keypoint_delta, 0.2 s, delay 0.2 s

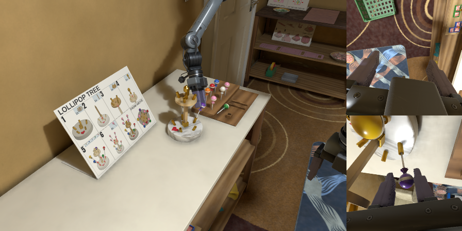R 128 695 1087, 18 82 -54, 54 38 75, 37. L 376 506 445, 0 100 0, -68 0 73, 94. Base. Camera 814, 0 57 82, 100 -1 0

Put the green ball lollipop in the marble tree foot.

R499473519518517530478489474 B500500500
